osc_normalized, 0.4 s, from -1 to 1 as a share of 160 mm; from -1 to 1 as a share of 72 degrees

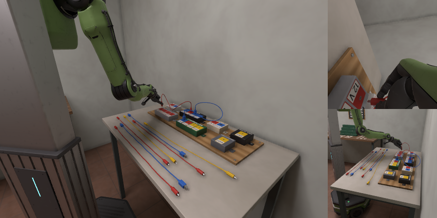R 554 -317 896, 45 -58 -68, 83 56 7, 1, tips 12 35 125, 17 56 126, 6 45 63, -10 38 58. Base. Camera -501 -531 1258, 92 17 -36, 17 -99 -2

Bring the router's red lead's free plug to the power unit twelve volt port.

[-0.006, 0.026, -0.051, 0.043, -0.009, -0.022, 1.00, 0.000, 0.000, 0.000, 0.000, 0.000, 0.000, 0.000, 0.000, 0.000, 0.000, 0.000, 0.000, 0.000, 0.000, 0.000]
